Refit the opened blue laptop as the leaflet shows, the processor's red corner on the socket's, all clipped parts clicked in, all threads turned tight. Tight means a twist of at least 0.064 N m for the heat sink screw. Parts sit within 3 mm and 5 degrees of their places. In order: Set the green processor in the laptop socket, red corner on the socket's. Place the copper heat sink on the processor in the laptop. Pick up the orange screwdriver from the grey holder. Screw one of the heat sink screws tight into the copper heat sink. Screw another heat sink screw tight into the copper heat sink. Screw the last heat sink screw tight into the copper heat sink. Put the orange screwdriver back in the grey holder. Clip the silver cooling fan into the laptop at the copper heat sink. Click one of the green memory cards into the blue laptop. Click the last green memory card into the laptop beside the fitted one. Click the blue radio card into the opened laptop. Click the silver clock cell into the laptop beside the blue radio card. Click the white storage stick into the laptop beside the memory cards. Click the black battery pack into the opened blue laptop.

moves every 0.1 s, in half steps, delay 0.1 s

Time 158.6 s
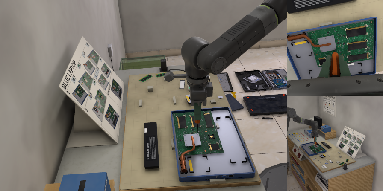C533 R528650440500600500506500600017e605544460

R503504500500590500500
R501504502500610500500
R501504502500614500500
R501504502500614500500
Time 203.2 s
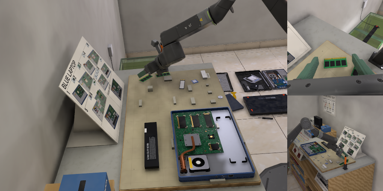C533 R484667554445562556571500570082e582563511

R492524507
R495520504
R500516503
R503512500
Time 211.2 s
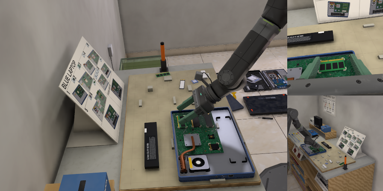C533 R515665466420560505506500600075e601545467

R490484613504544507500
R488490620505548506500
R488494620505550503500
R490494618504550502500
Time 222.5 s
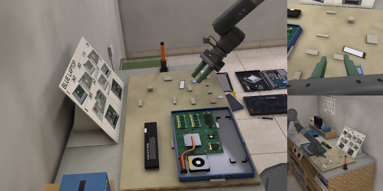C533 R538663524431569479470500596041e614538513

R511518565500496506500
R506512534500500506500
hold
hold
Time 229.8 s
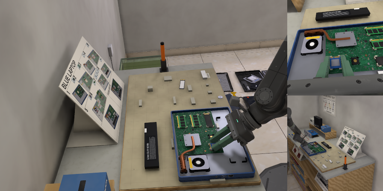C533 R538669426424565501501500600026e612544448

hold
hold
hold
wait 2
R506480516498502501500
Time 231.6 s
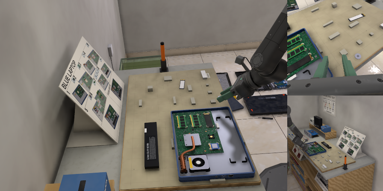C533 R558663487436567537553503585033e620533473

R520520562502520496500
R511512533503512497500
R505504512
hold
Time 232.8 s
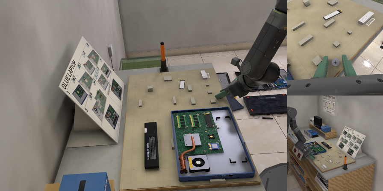C533 R560673503445568548565500576033e606540475

hold
hold
R501502502499500498497
R503502500499500498496
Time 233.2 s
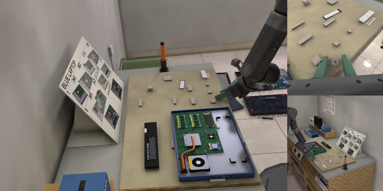C533 R560674503444568548565500576033e605540475

hold
hold
R501502502500500500497
hold
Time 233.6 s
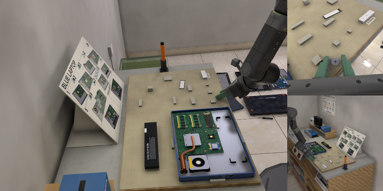C533 R560674503445568548565500576026e605540475

R501502502500500500497
hold
R501502502499500498497
hold
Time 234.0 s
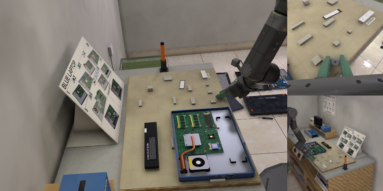C533 R560674503444568548565500576020e605540475

R501502502500500500497
hold
hold
hold
R499480493497498503497
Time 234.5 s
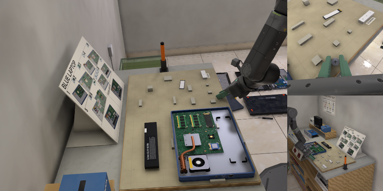C533 R560674503444568548565500576019e605540475

R494456481497494505500
R485450452497482505500
R475458420498470504500
R468468403498464501500
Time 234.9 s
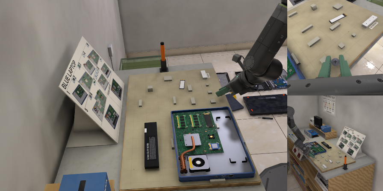C533 R558667498439567543560503580019e614535475

R464478396500464500500
R463488394500464500500
R464494393500464500500
R464498393500464497500
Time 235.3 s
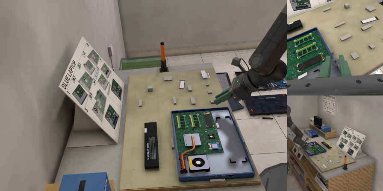C533 R550662475430567525537503593019e620533470

R464504393500466497500
R465508400502468499500
R469514407502472499500
R475518423502478499500
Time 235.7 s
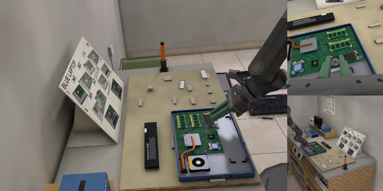C533 R543662452427568508512501599019e618535464

R481520445502484499500
R490514474
R499504493
hold
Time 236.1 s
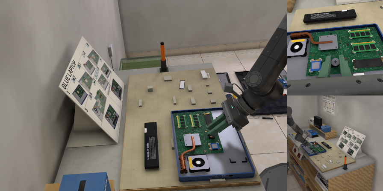C533 R538666439427568500501500600019e614539458

hold
R501506502500498500491
R502512499500498500491
R502510499500500500491
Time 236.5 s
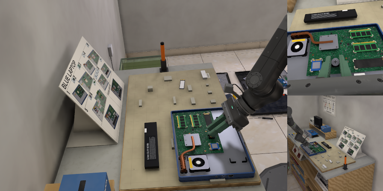C533 R538667439427568500500500600019e613539457

R501506502
R501504502
R501502502500500500510
R501500502500500500507
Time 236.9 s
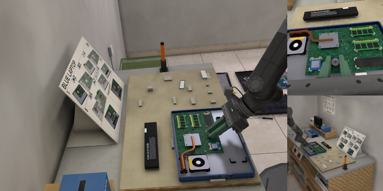C533 R538669439427568500500500600018e612541456

hold
R501494502
R501488502
R501488502
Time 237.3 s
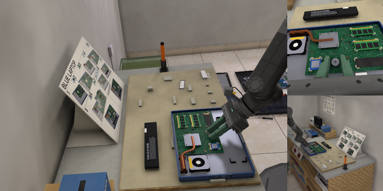C533 R538669439427568500500500600025e612541456

hold
hold
hold
R501498502500500500487
hold
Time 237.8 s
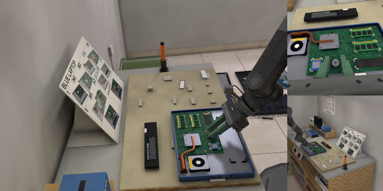C533 R538667439427568500500500600025e613540457

hold
hold
hold
hold
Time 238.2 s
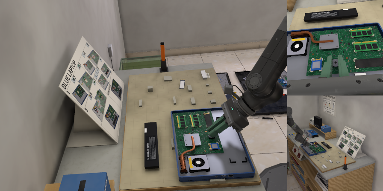C533 R538667439427568500500500600012e613540457

R501504502
R501510502
R500514500
R500514500
R500518503
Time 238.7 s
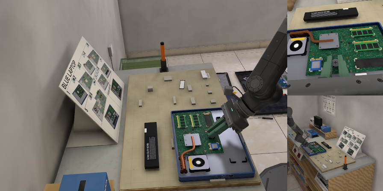C533 R538668438427568500500500600012e612541456

hold
hold
hold
R504502502
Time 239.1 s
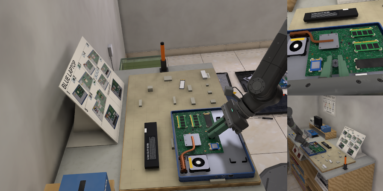C533 R538668439426567500500500600012e612541455

R505490503
R499474511
R498464528
R496470562499502496500
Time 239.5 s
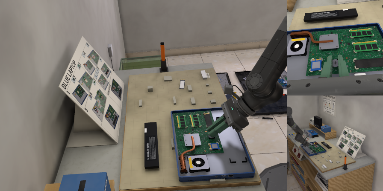C533 R538666439427568500500500600012e614539458

R491478593499504493540
R486484611498506494540
R487490615498506494540
R488496617499506496540
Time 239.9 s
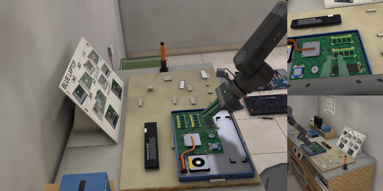C533 R536661458429571501503501600012e617534472

R487496618499506498540
R488498617499506498540
R488500617498506501540e491504575
R487502615500506503527e490508565
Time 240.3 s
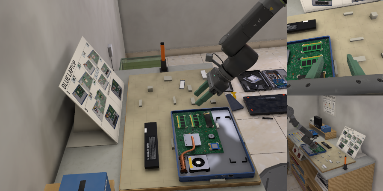C533 R533660483431572503507502600067e616533486

R484500615501506507500e490510552
R486504611502506506500e488514556
R488508614504506507500
R487510610504506507500
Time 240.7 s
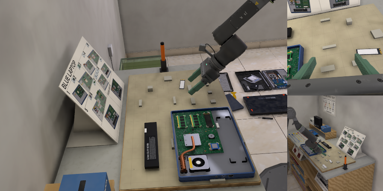C533 R530662509429570507512502599094e613536500

R488514598504506507500
R491516577502506506500
R495516558503506503500
R499510530
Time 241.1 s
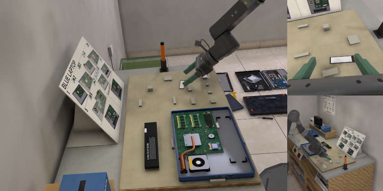C533 R527665530426566511516501599094e609541513

hold
R500498500
hold
hold
